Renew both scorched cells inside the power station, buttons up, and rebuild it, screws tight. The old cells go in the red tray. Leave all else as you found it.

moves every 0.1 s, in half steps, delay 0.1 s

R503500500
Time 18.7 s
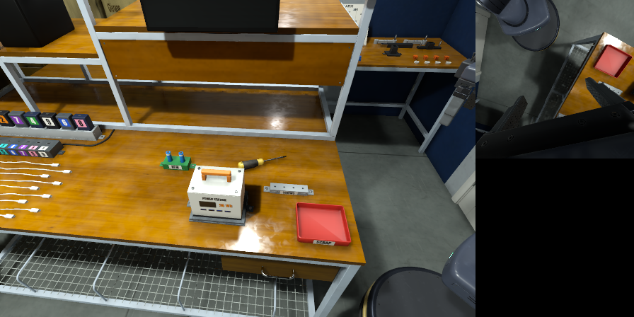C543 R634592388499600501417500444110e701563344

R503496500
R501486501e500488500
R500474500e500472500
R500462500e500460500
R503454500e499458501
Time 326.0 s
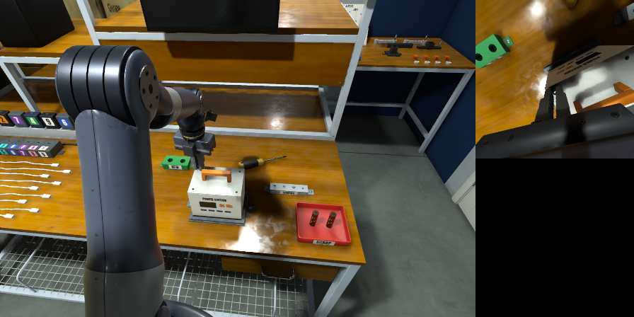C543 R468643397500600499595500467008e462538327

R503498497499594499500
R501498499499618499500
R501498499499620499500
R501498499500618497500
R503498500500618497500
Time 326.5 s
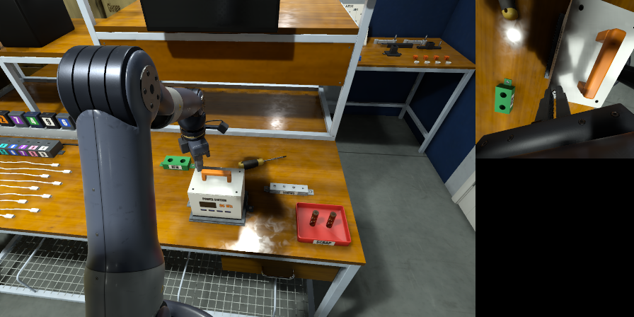C543 R468643397499600499523499403007e462538327

R503498500501622499500
R503498500501620499500
R501498499500620500500
R503498500500618500500
R503498500500620497500
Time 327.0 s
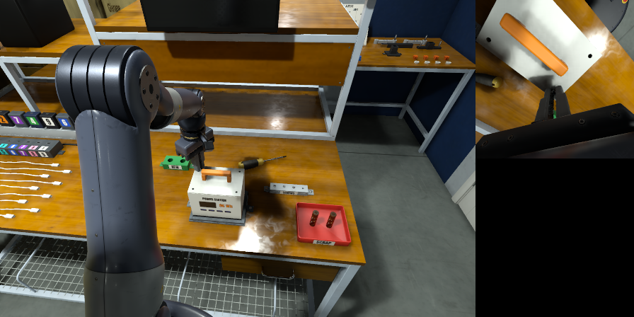C543 R468643397499600500422499437008e462538327

R503498500500620497500
R504498498501618499500
R504498498501620499500
R504498498500622500500
R504498498500620500500
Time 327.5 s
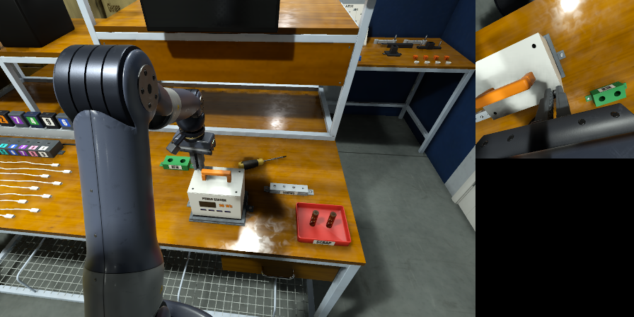C543 R468643398500600501410499543008e462537327

R503498497499620499500
R503498497500622497500
R503498497500620497500
R503500497500622500500
R501500496500620500500
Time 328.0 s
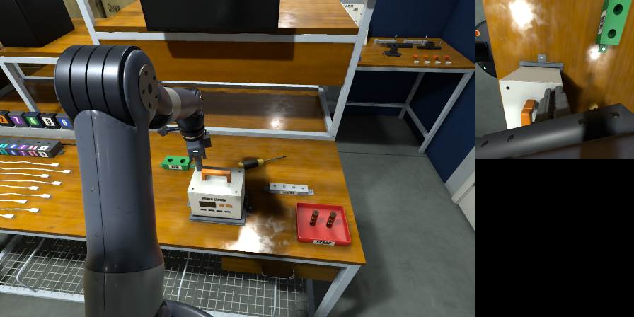C543 R468643398501600500500500600008e462538327

R501500496501618499500
R500500497500620497500
R501498499499618499500
R501498499500620500500
R501500499501614499500
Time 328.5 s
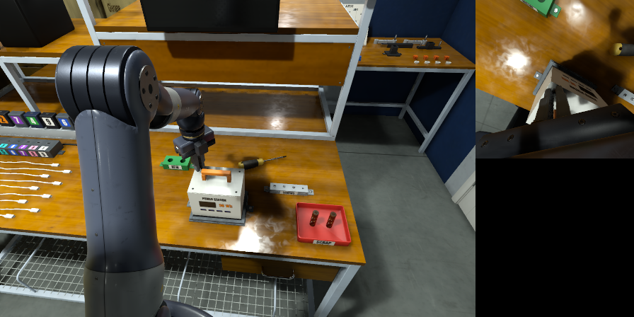C543 R468643397501600499589500545008e462538327

R503500500501572499500
R503500500500526500500
hold
hold
R503500500501498499510
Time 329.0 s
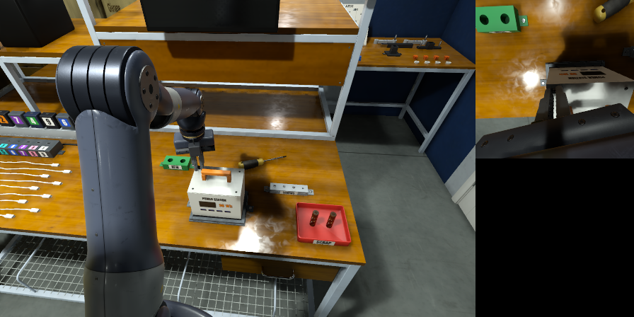C543 R468643397500600499599500514008e462538327

R503500500501498499507
hold
R501498499
R501494499
R501474499
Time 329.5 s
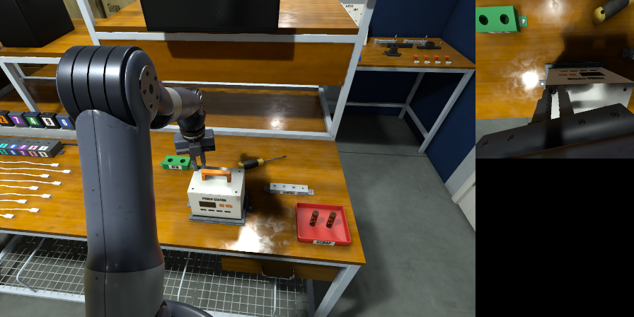C543 R468643397501600499599499514015e462538327

R504454498
R513442498500494500500
R523444499500480500500
R543462501499442501500
R562486500499406501500
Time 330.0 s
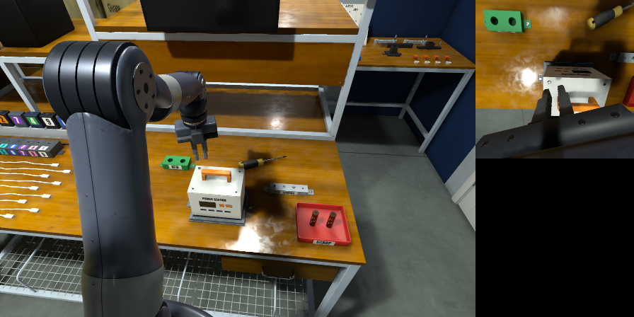C543 R474631398501600499594499535015e463535322

R572506501500390503500
R577512502501382501500
R575514501501384501500
R574516500500384500500
R575516501500382500500
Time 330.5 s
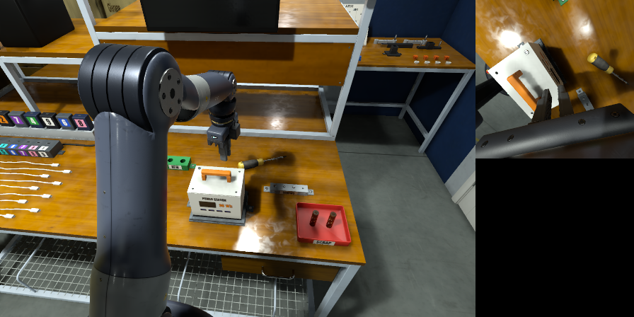C543 R494634398501600500515500599015e472538325

R574514503501384501500
R572518501501384501500
R569520501501384501500
R567526501500384500500
R568532500501382499500
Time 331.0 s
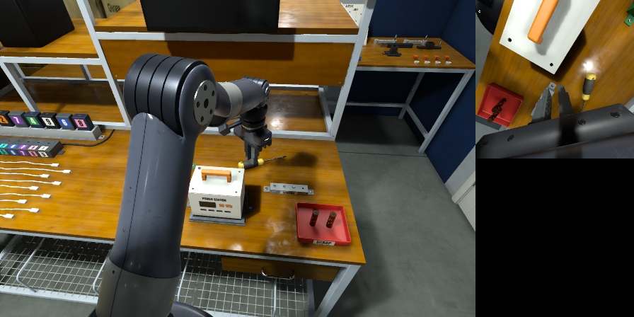C543 R513639399500600501419500559015e482543329

R564536502503384500500
R562540500501382501500
R561542499500384500500
R562542500500382500500
R561542502500380500500
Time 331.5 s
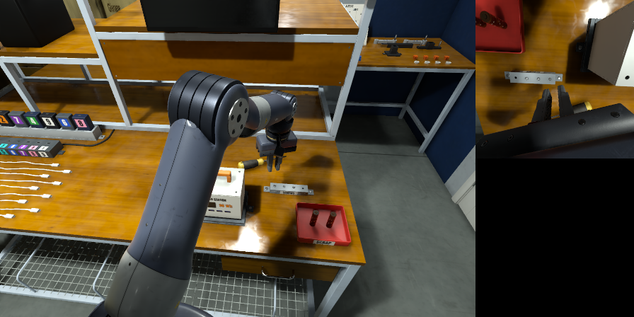C543 R531651400499600500410499456015e493553335

R559542500503384500500
R559544500503382500500
R554546501500392500500
R541548500500426500500
R523544499501468499500
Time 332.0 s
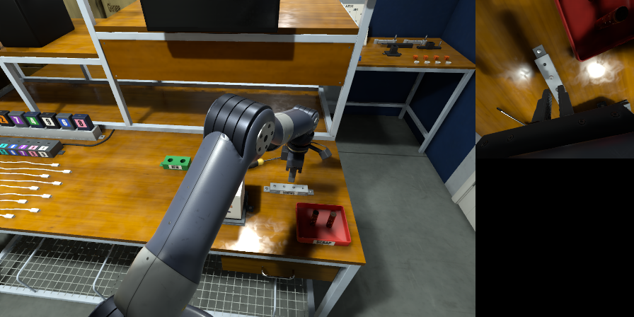C543 R545663400499600499484499401015e502565340

R510526498501492499500
hold
hold
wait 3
R497498497
hold
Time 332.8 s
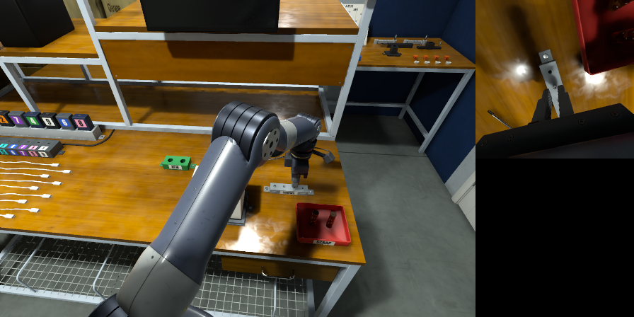C543 R547667400499600500488499401015e503567340

hold
R499498499
hold
R499500499
R500512497
R500522497
R500522497
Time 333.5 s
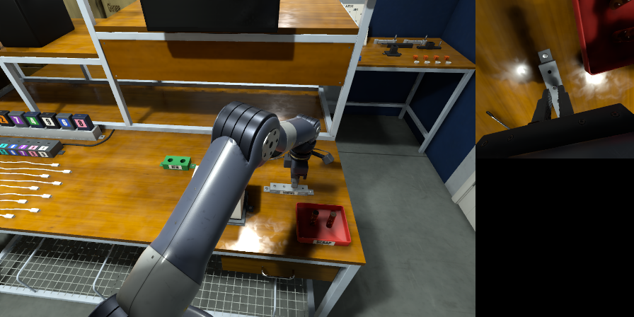C543 R546670400499600499488499401015e504568341

R501514499
R500508497
hold
R499498499
hold
R499498499500498500485
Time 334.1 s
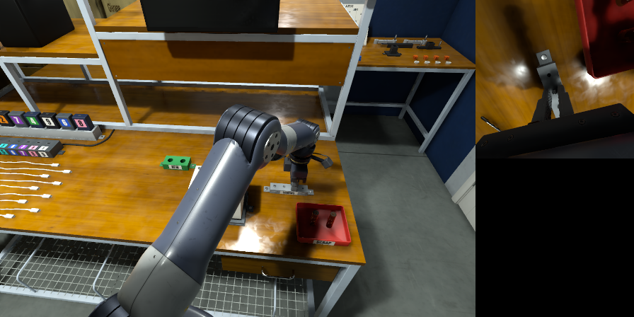C543 R547672400499600500488499401015e504570341

hold
hold
hold
R500496497
R500484497
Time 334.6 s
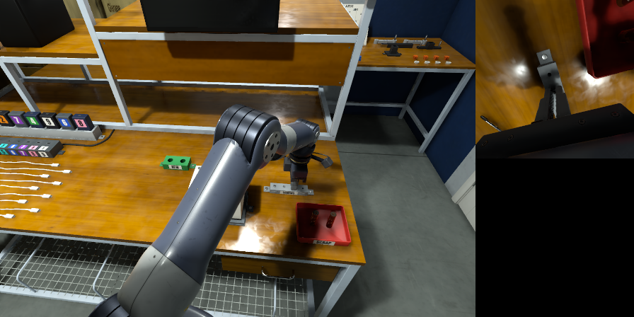C543 R546672400499600499489499401008e504570341

R497466497500494500500
R480448495500480500500
R460434493501466501500
R437428488501456501500
R422428485500450500500
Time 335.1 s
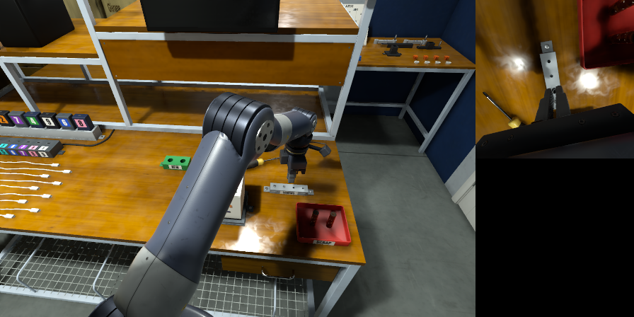C543 R539658399499600500511500401008e498558337

R413428485500448500500
R415430487499450501500
R414430484499448501500
R417432484499448501500
R419432485500450500500
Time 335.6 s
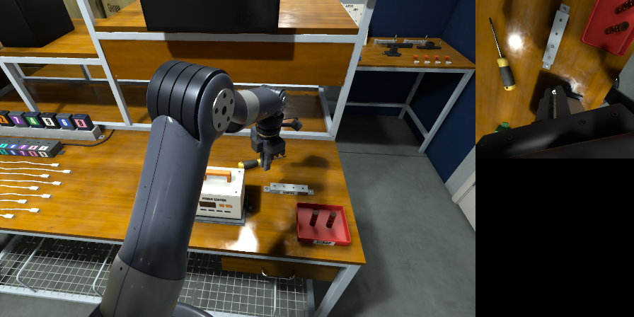C543 R516639395500600499557499418008e483542328

R422438488501454501500
R436466487500464503500
R453496492499472501500
R472524496500476500500
R489536498500480500500
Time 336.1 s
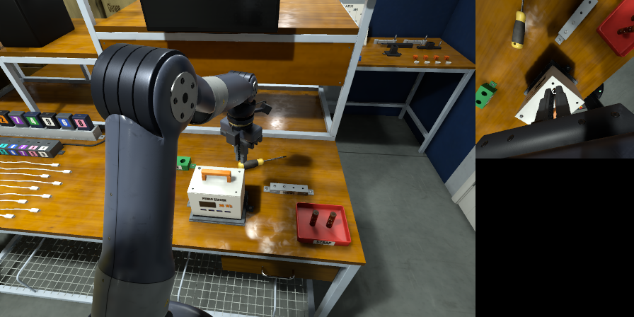C543 R500633393500600499581499441008e474537322

R497528497500486500500
hold
hold
R500498497
R500500497
R500510497
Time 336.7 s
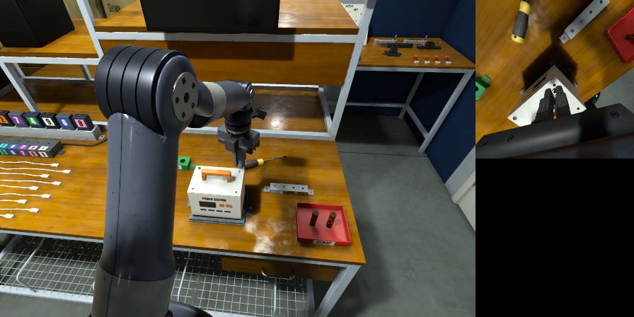C543 R500637393500600499584499446008e475537324

R497518497
R497518497
R500514497
R501512499
R501510499
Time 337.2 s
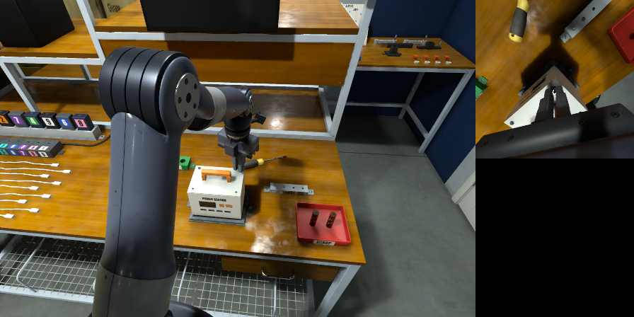C543 R499642393500600499584499446008e475538325

hold
R500500497
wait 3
R500500497
hold
hold
R500502497500550500500
R500502497500600500500
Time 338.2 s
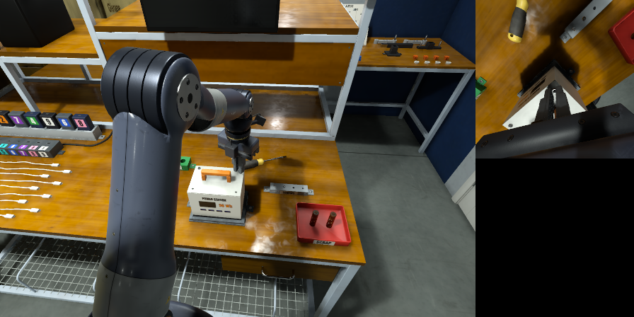C543 R500642393500600499584499446008e475539326

R501502499500618500500
R501502499500620500500
R501502499499620499500
R501502499499622499500
R501502499499622499500
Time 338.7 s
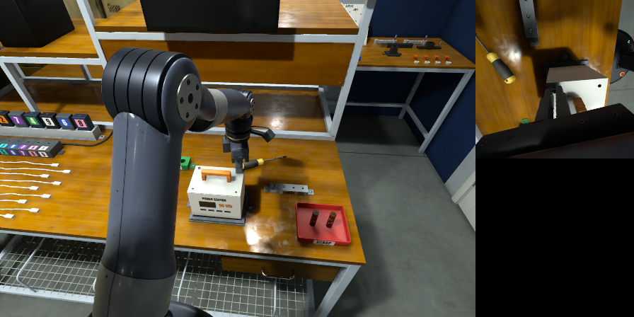C543 R499642393499600500486500401008e475539326

R503502497499622499500
R503502497499620499500
R503502497499622499500
R503502497500624500500
R501500496500620500500
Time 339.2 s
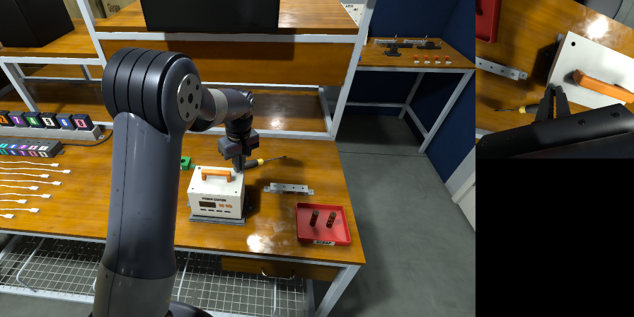C543 R500642394500600501408500460008e475539326

R501500496499620499500
R503502494499620499500
R503500494500620500500
R500500494500620500500
R500500494499620499500
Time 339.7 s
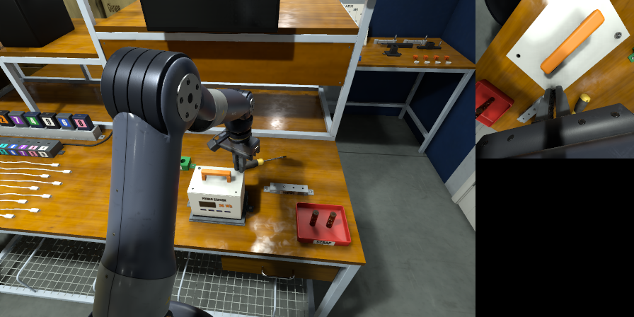C543 R500642394501600501424500565008e475538325

R500500494499622501500
R500500494500622500500
R500500494499622499500
R498500496499618499500
R498500496500618500500
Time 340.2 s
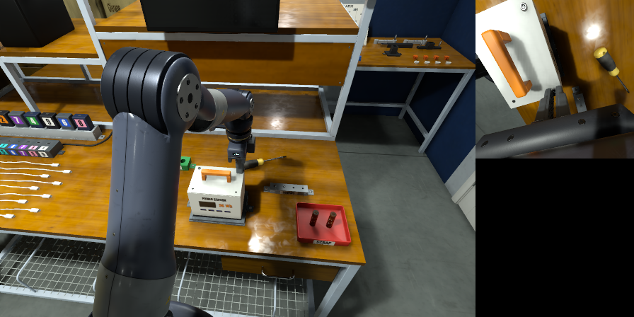C543 R500642393501600500536500593008e475539326

R498500496500620500500
R498500496500622500500
R498500496499622499500
R498500496499610499500
R500500497500570500500
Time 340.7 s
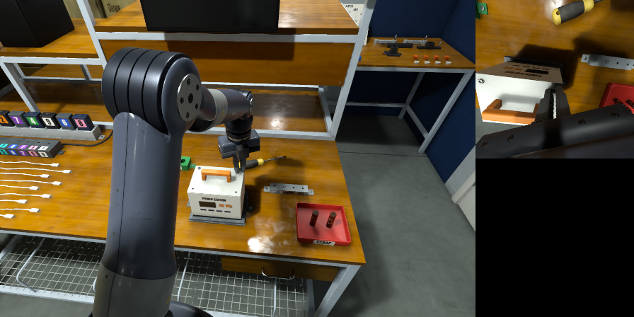C543 R500642393500600499600500508008e475539326

R500500497500524500500
hold
hold
R500500497500450500510
R501500499500400500508
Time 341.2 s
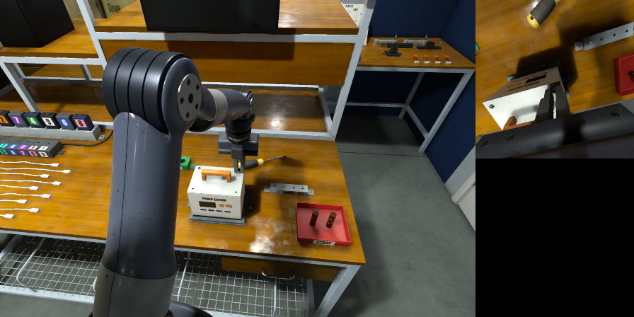C543 R500642393500600499600500492008e475539326

R501500499500382500500
R500500500501380501500
R500498500501380501500
R501498499501378501500
R501498499500380500500
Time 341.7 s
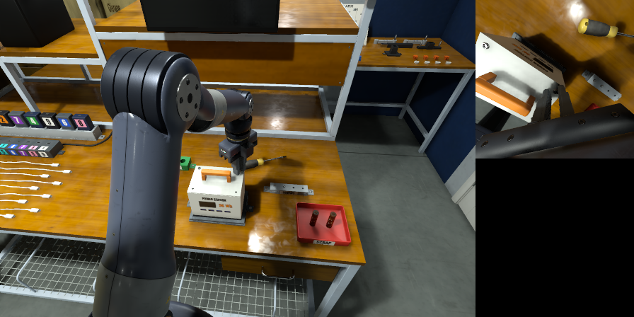C543 R500643393501600500552499585016e475538325

R500498500500380500500
R500498500499378501500
R500498500500380503500
R500500500501382501500
R500500497501380501500
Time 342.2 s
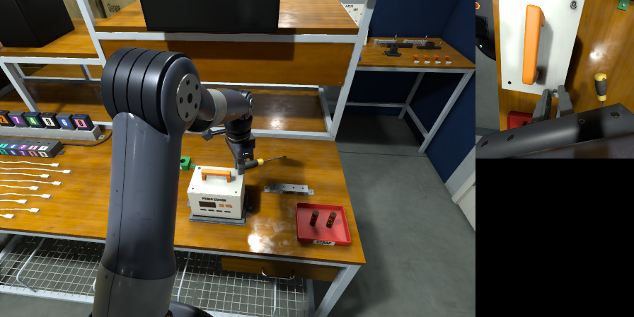C543 R500643393500600501446500584016e475538325

R500498497500380500500
R500498497500380500500
R499498499500380500500
R499500499501380501500
R500500500500382503500
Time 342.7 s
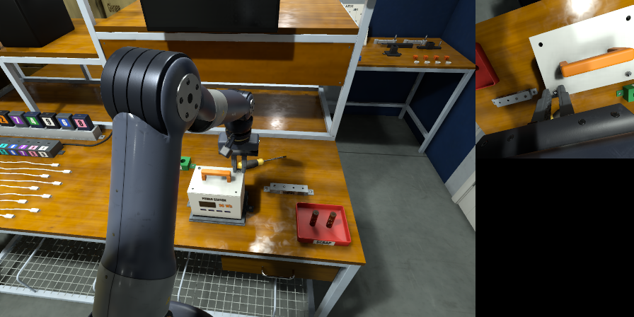C543 R500643393500600501401500487016e475538325

R501500499500382500500
R501498499500380500500
R500498497500378500500
R500498497501378501500
R500500497501382501500
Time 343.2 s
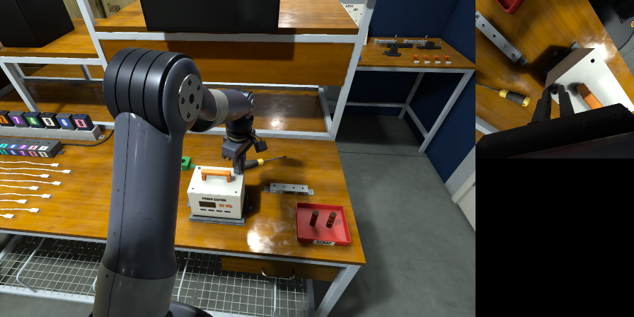C543 R500643393499600500468500405016e476539326

R500498497500380500500
R500498497500380500500
R501498499501382501500
R501500499501388501500
R501500499500430500500
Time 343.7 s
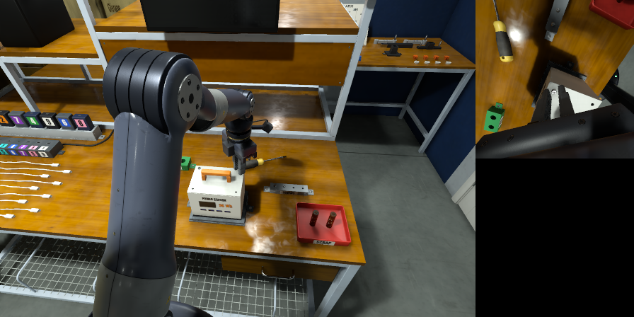C543 R500643393500600499570500429016e475539326

R499500499500474500500
hold
hold
R501498499500500500484
hold
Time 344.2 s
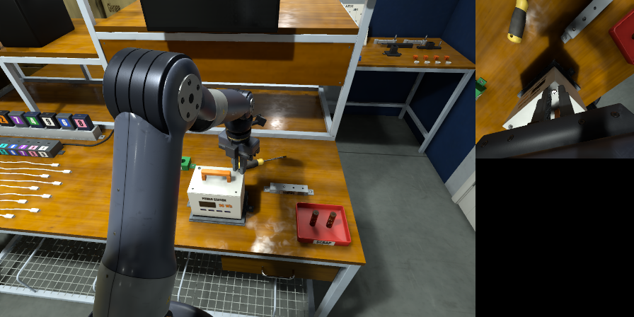C543 R500643393500600499584500446015e475539326

hold
hold
R500498497500508500500
R500498497500550500500
R500498497500594500500
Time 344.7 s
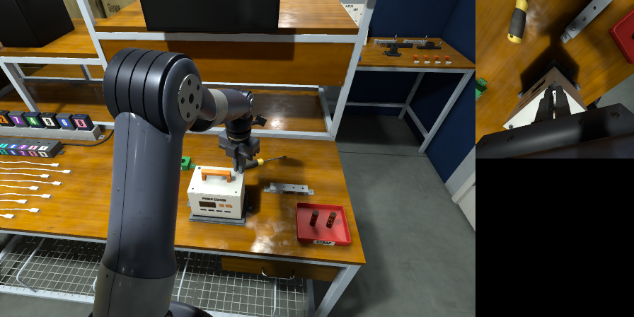C543 R500643393500600499583500444008e475539326

R500498497499614499500
R500498497499620499500
R500498497499620499500
R501498496499622499500
R501498496499618499500
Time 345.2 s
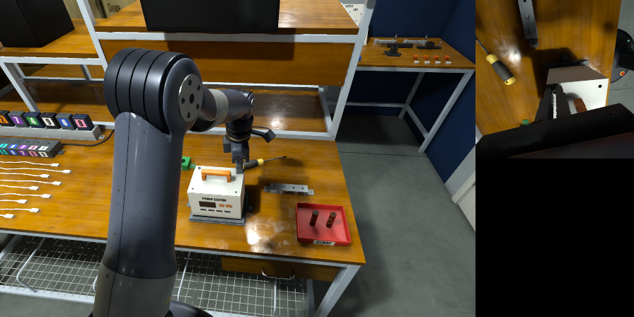C543 R500643393499600500485500401008e476539326

R501498496499620499500
R501498496499620499500
R501498496499622499500
R501498496499618499500
R501498496499620499500
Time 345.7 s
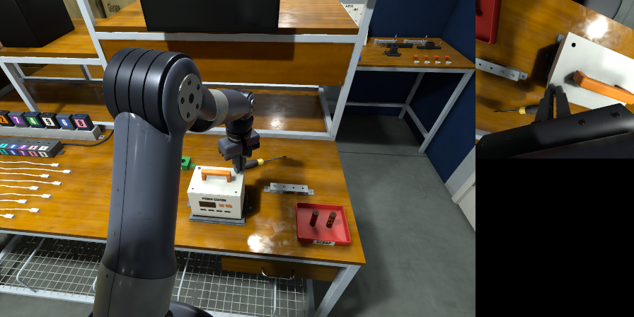C543 R500643394499600501404500471008e475539325

R501498496499618499500
R501498496499618499500
R500498494499620499500
R500498494501622499500
R498498496500622500500
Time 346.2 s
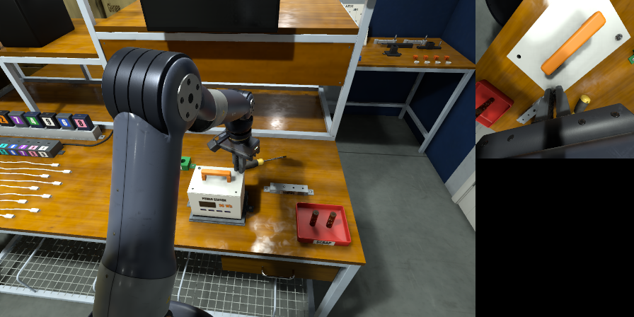C543 R500643394500600501423500564008e475539325

R500500497499618499500
R500500497499618499500
R498498496500622500500
R500498497500620500500
R500498497500620500500
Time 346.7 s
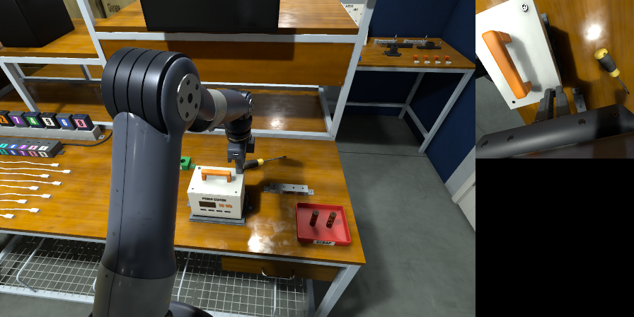C543 R500643393501600500537500593008e475539326

R500498497499618499500
R500498497499620499500
R500498497499622499500
R500498497501612499500
R500498497501572499500
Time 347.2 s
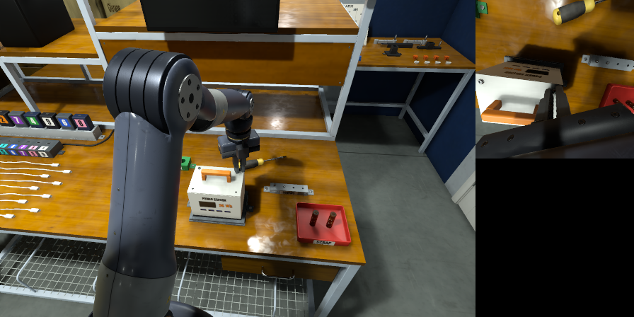C543 R500643393500600499600500509008e475539326

hold
R500498497500504500500
hold
hold
R500498497500450500510
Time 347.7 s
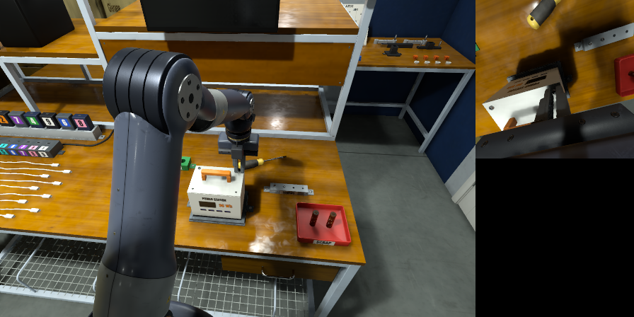C543 R500643393500600499599500488008e475539326

R500498497500400500507
R500498497500380500500
R501500499500380500500
R501500499499380501500
R501500499500378503500
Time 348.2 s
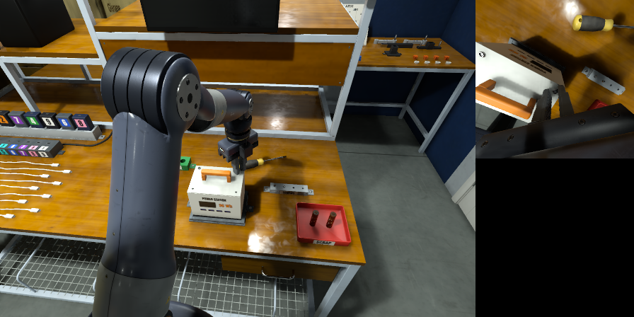C543 R500643393501600499561500580015e475539326

R501498499501382501500
R500498497501380501500
R499498499500380500500
R500498500500380500500
R500498500500382500500
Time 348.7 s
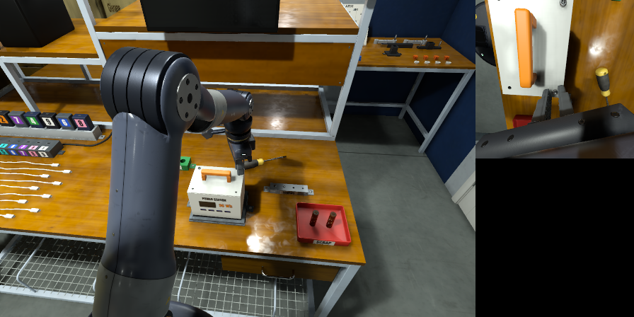C543 R500643393501600501455500589015e475538325

R501500499500382503500
R500500497500382503500
R499498499500382500500
R499498499500380500500
R500498497501380501500
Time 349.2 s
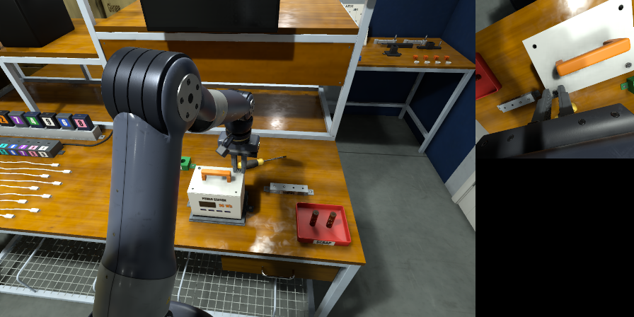C543 R500643393500600501400500499015e475539325

R500500497501380501500
R500498497500380500500
R501500499500378500500
R501500499500380500500
R500498497500380500500
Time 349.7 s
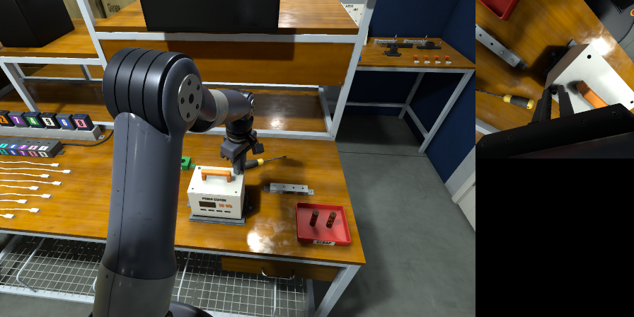C543 R500643393499600500448500415015e476539325

R499498499501382501500
R499498499500378503500
R501500499500378500500
R501500499500378500500
R500498497501390501500
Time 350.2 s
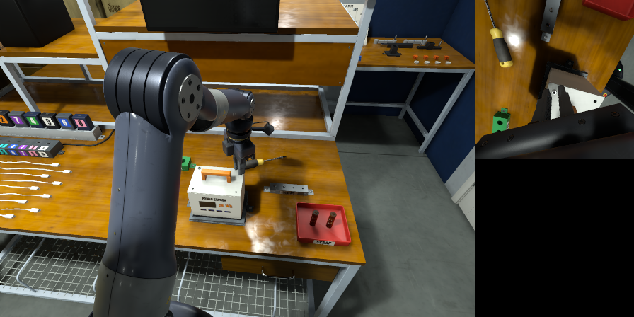C543 R500643393500600499564499423015e475539326

R500498497501432501500
R501498499500476500500
hold
hold
R500500497500500500485
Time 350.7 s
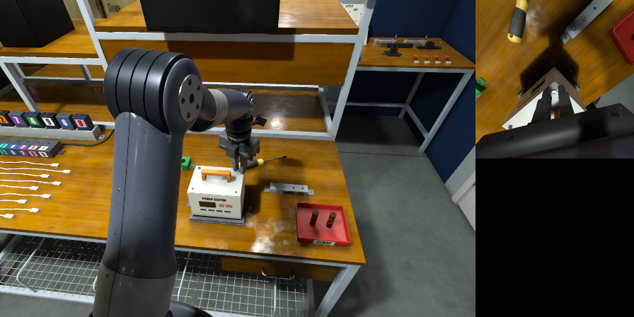C543 R500643393500600499584499446015e475539326

hold
hold
hold
R500498497500510500500
R500498497500550500500
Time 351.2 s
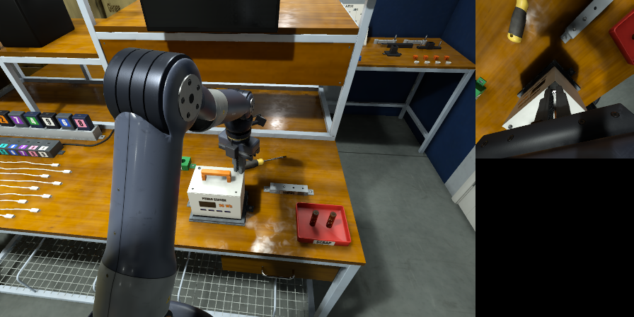C543 R500643393500600499583500444008e475539326

R500498497500594500500
R500498497500614500500
R501498499499620499500
R501498499499620499500
R501498496499618499500
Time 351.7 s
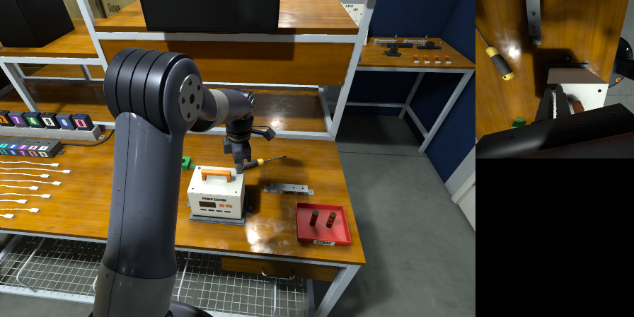C543 R500643393499600500496500400008e476539326

R501498496499620499500
R501498496499620499500
R501498496499622499500
R501498496499620499500
R501498496499620499500
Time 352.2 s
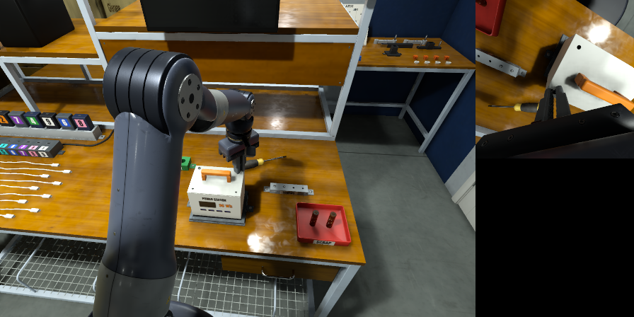C543 R500643394499600501409500460008e476539325

R501498496499620499500
R500498494499618499500
R500498494499620499500
R500498494500622500500
R498500496500618500500
